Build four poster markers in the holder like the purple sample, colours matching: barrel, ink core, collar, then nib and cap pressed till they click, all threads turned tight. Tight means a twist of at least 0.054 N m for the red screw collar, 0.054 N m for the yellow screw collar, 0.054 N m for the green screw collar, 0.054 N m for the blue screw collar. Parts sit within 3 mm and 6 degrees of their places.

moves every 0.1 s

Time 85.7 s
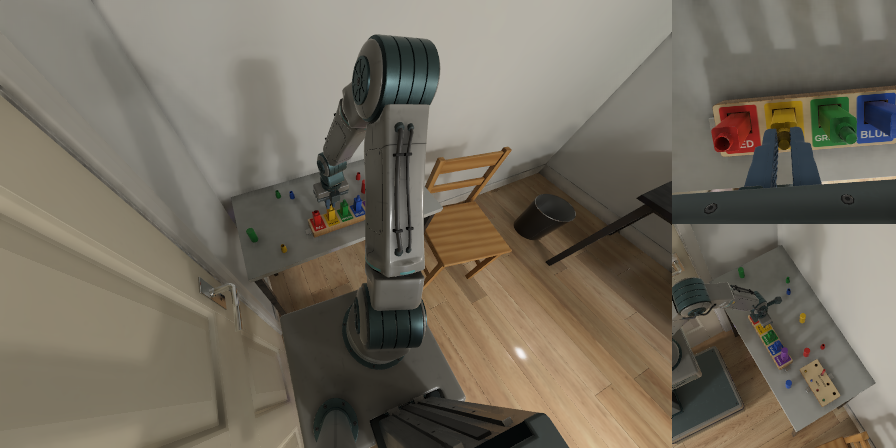C555 R496667386496599512592499539011e521537335 E481555

hold
hold
R500500500500500500513
hold
hold
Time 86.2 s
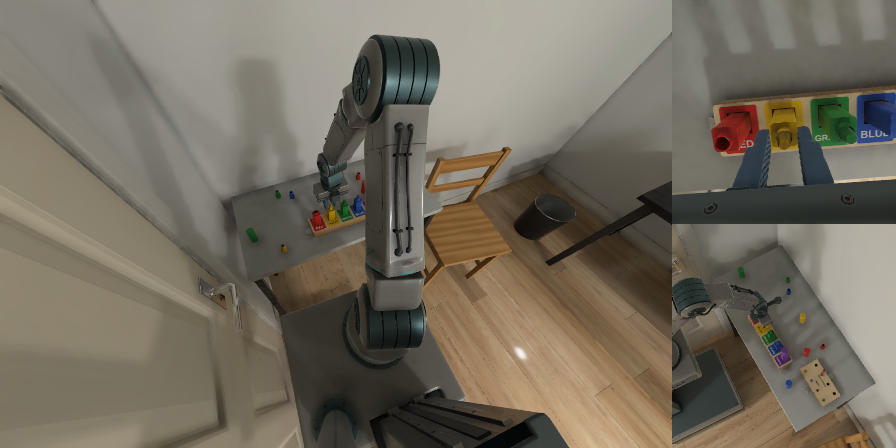C555 R496667386496599512592499539024e521537334 E481555

hold
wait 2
R500489500
R501477501
R505462505499500500500
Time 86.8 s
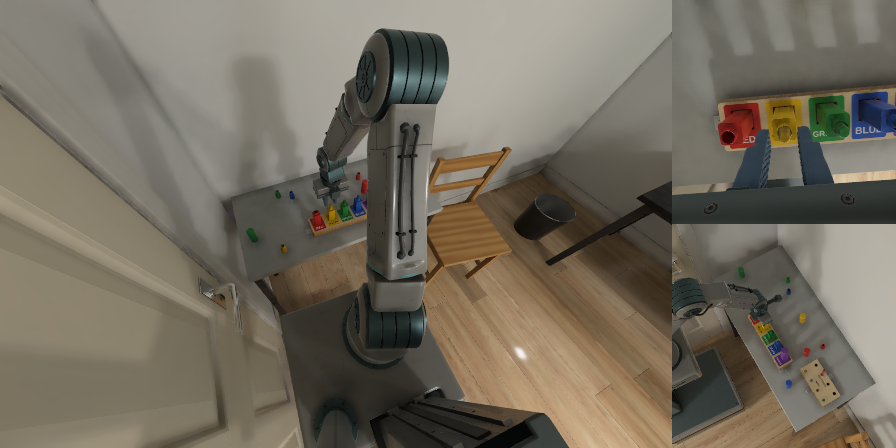C555 R497660386496599512592499539024e522535332 E481555

R512454511498500500504
R525460523
R538475533498500499500
R545493541497500499500
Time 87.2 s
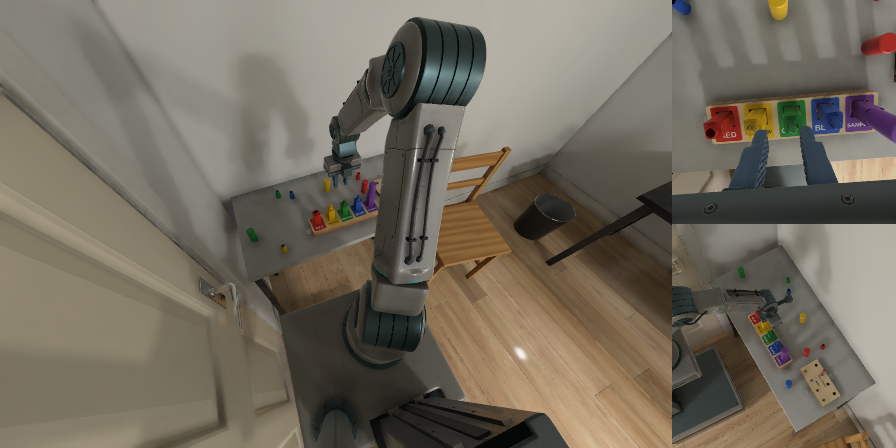C555 R508646396497600509592499539028e529531327 E481555

R548505543497500499500
R548512542497500499500
R547513541498500499500
R547514541498500498500e523532529
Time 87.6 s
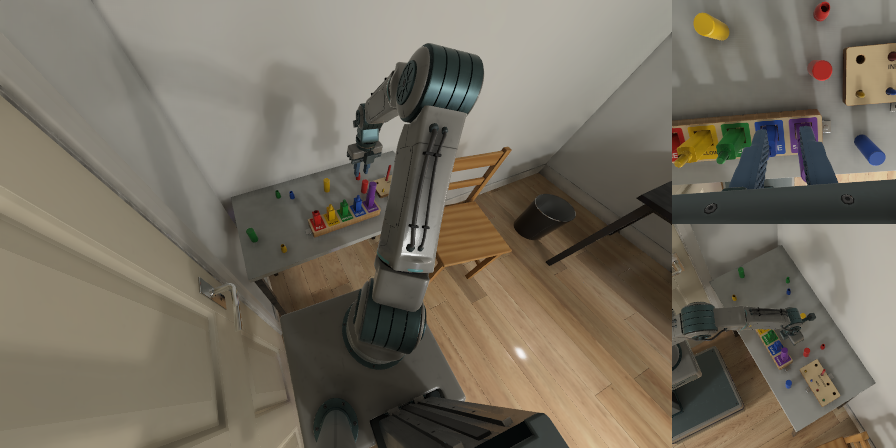C556 R528650414498600505592500539028e539541338 E481555

R547514541498500498500
R547515541498501499500
R547514541498501499500
R545514540498500499500
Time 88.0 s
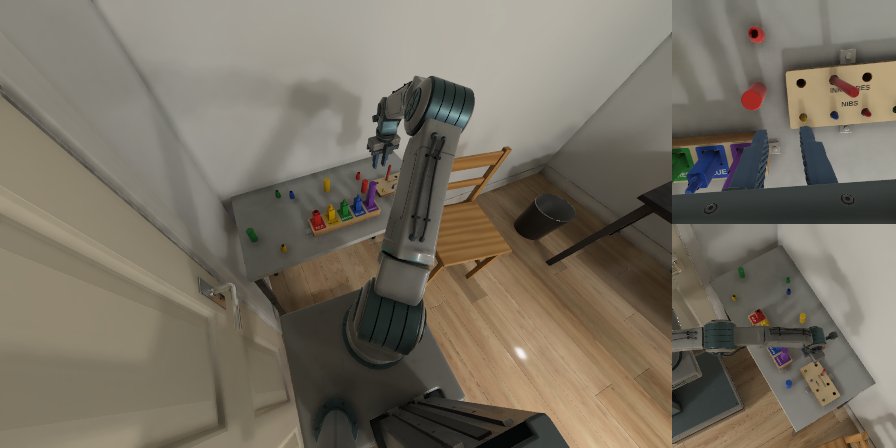C555 R547656431499600501592500538028e547557350 E481555

R542513538
R533510529500500499500
R523506520500500499500
R511502510
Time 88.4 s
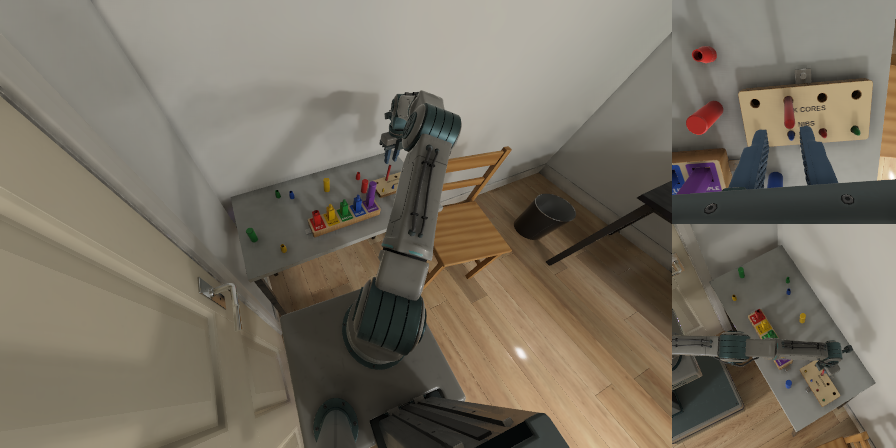C555 R560659442500600500592500539028e552573359 E481555

R503501504
hold
hold
hold
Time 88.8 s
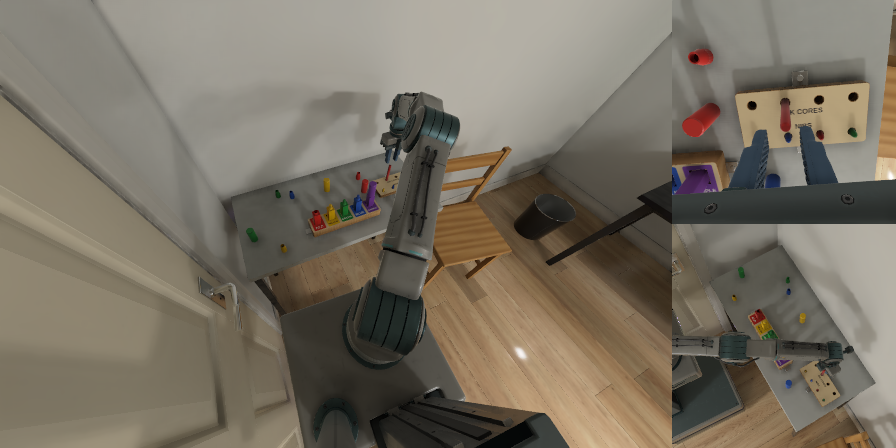C555 R560660442500600500592500539028e552574359 E481555

R501509500
R501518500
R501522500
R500518500
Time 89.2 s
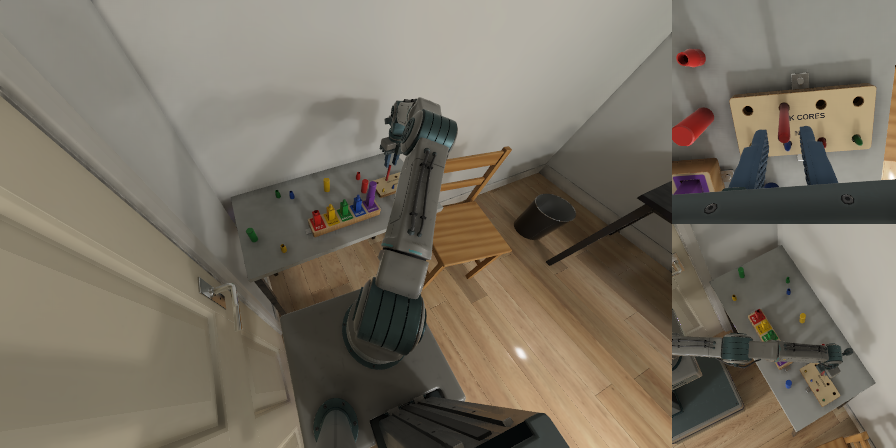C556 R560666442500600500592500539028e552577360 E481555

R500510500
R500504499
hold
hold
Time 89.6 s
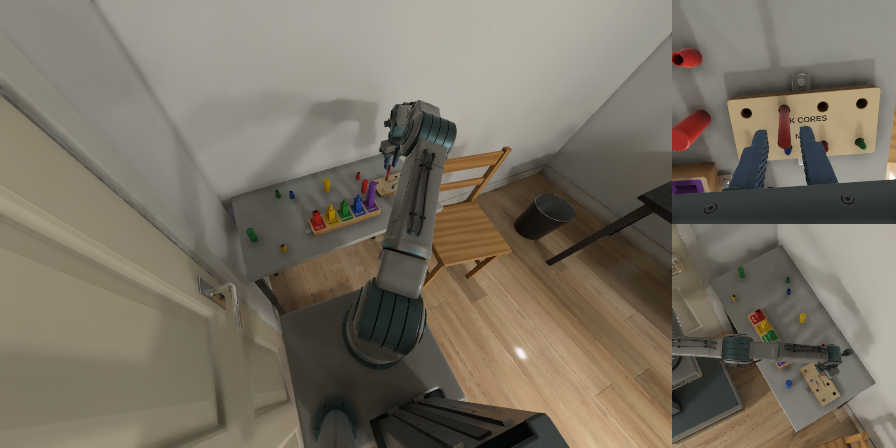C555 R560668442500600500592500539028e552578361 E481555

hold
R500500500500500500481
hold
hold
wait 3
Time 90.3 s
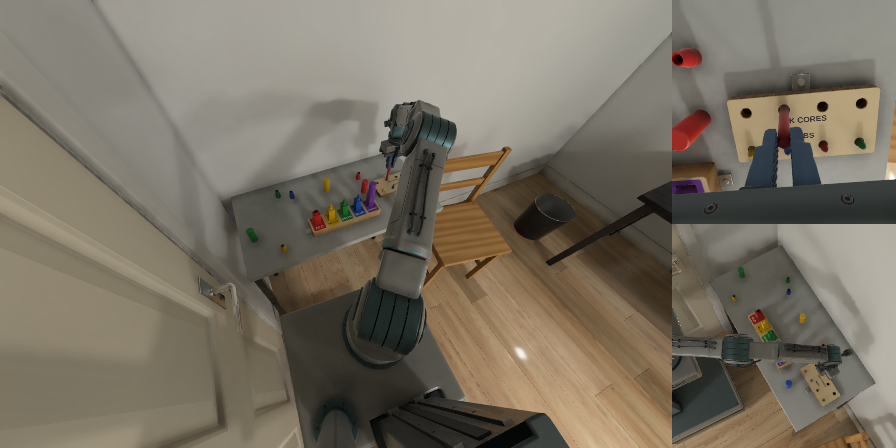C555 R560668442500600500592500539011e552578361 E481555

R500489500
R498477499
R491463494
R481457485
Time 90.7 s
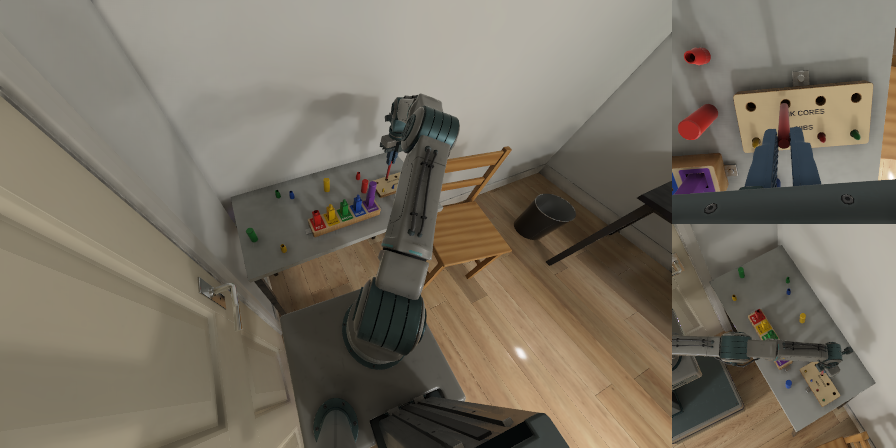C556 R559660441500600500592500539011e551573359 E481555

R467460475
R457471466
R452480462e484456473
R451485461
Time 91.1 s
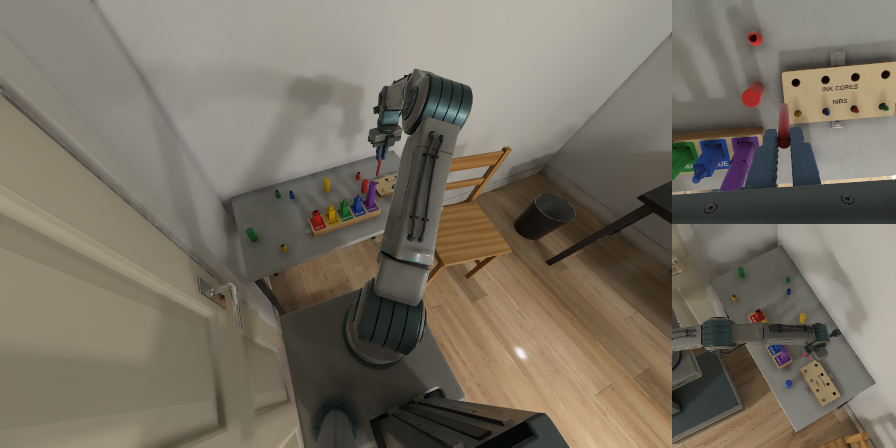C555 R543647428500600500592499539011e545553348 E481555

R451487460
R450488460
R450487460
R451487460
